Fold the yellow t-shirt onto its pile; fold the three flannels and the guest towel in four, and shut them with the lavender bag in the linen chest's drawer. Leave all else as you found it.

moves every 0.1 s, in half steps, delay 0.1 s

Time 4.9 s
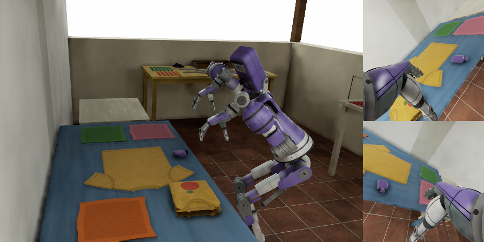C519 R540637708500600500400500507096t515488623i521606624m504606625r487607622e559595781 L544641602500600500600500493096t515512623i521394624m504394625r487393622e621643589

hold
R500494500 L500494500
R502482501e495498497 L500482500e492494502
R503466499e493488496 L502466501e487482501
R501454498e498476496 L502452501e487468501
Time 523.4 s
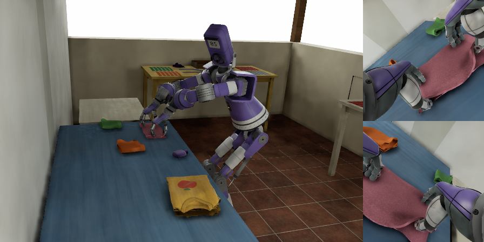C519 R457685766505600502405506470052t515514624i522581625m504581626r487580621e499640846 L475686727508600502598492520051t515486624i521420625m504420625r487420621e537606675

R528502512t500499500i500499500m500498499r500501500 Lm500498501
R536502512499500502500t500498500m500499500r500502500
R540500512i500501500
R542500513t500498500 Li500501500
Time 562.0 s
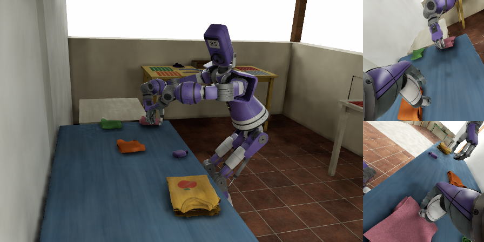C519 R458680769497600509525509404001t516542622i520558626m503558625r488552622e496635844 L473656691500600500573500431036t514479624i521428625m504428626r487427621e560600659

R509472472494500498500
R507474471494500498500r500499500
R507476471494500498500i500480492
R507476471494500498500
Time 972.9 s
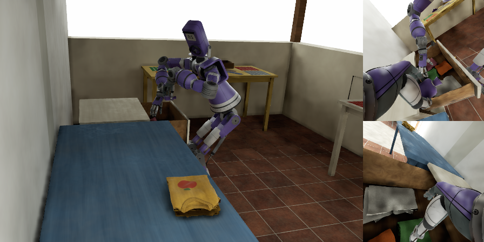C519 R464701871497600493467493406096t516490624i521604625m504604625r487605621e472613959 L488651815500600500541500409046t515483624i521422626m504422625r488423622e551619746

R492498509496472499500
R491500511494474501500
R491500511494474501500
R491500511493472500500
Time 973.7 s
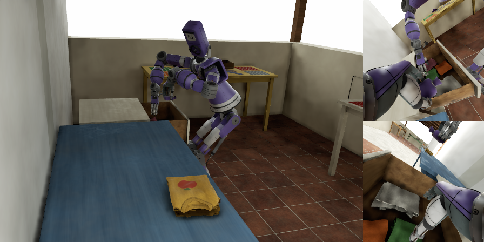C519 R461701875501598482507482402096t515490624i521604625m504605625r487605621e469604955 L488651815500600500541500409046t515483624i521422626m504422625r488423622e551619746

R494502506491474499500e498514496
R494502506491478499500e502520504
R497500505494484498500e504520508
R498500503495488497500
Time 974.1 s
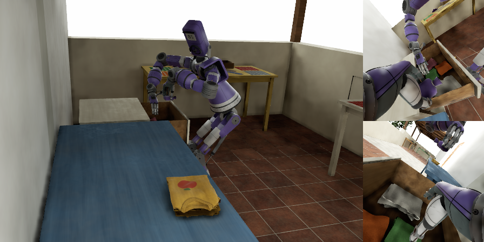C519 R460701876505597477523476406096t515490624i521604625m504605625r487605621e470607955 L488651815500600500541500409046t515483624i521422626m504422625r488423622e551618746

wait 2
R500500500
hold
R499498502
R497488508502500501500 L502500501
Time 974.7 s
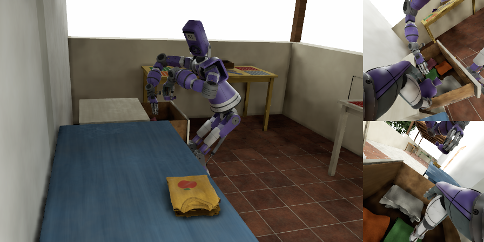C519 R460701876507597476525475406096t515490624i521604625m504605625r487605621e470608955 L488651815500600500541500409046t515483624i521422626m504422625r488423622e551619746

R494478516e511484519 L502500504
R491464525503502502500e519480532 L502500508
R488454533506502502500e527472539 L501502513
R484444542506502502500e532466543 L502504518500502500500
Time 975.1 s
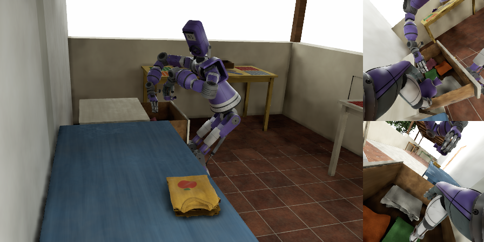C519 R458695880506597477524477406096t515490624i521604625m504605625r487605621e473603961 L488651816500600500541500409046t515483624i521422626m504422625r488423622e550619746

R482442548506502502500e533468544 L503506524
R481446550508502503500e537474542 L502506530
R480448552508502503500e541486544 L499506533500502500500
R479452553507502500500e540496541 L498508535
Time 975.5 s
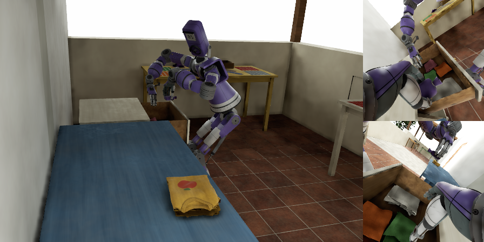C519 R455683891503598482523482404096t515490624i521604625m504605625r487605621e482598970 L488652821500600500540500409046t515483624i521422626m504422625r488423622e545621747

R478456555507502500500e538504537 L499508538500502500500
R476460558509502501500e536508533 L498508542501504498500
R473462562509504501500e536516533 L498510547
R470462567509504501500e532518528 L496514557500504500500
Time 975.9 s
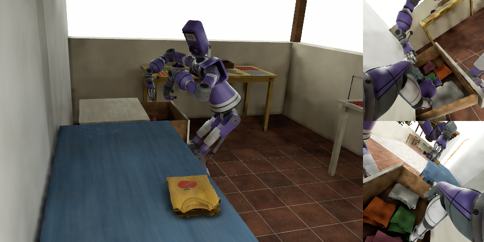C519 R450675901502599487522487403096t515490624i521604625m504605625r487605621e488599976 L488654828500600500539500408046t515483624i521422626m504422625r488423622e540624749

R468464573511504502500e529518524 L495516566500506500500
R467464574511502502500 L492516574501506498500
R467468574509502501500 L490516580501506498500
R468470573509504501500 L491518583501506498500
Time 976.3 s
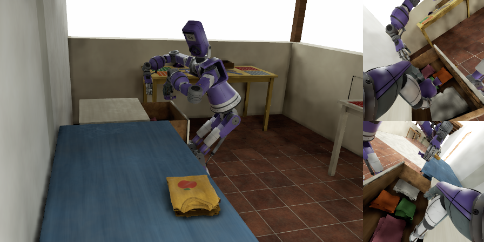C519 R443666919501600494519494402096t515490624i521604625m504605625r487605621e495602982 L487658844501600500535500406046t515483624i521422626m504422625r488423622e522631759

R471476569509504501500 L489520582501506498500
R474480564506502502500 L489522582501506498500
R477486557504502501500 L488522579501506498500
R484494549 L491522575503506499500
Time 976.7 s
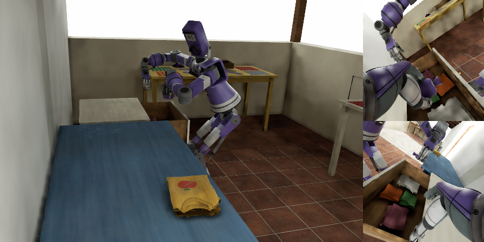C519 R438662932500600499517499402096t515490624i521604625m504605625r487605621e497602983 L485661859503600500531499405046t515483624i521422626m504422625r488423622e512636769

R487498544 L490524573503506499500e461514558
R488500540 L491526571501506498500
R489500538 L490526570501506498500
R489502538 L490528570501504498500
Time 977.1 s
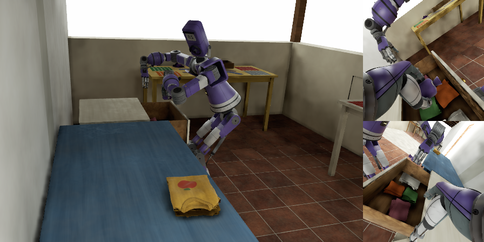C519 R435661943500600499517499401096t515490624i521604625m504605625r487605621e497602983 L483667877505600501526500403046t515483624i521422626m504422625r488423622e501640785

R490500537 L488528572501504498500
R491500535 L488530572501506498500
R491500532 L488532572501506498500
R491500528 L490534570501506498500
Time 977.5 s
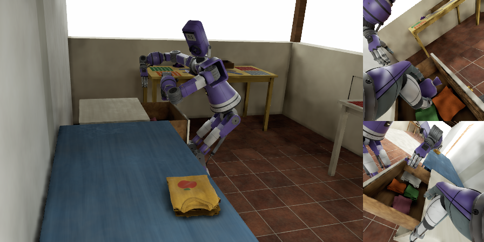C519 R433661951500600500517500401096t515490624i521604625m504605625r487605621e496602982 L480674892506600501522499402046t515483624i521422626m504422625r488423622e496644800

R494500523 L489532567503504499500
R495500518 L490532563503504499500
R496500514 L490528555501504498500
R498500511 L491524542500504500500
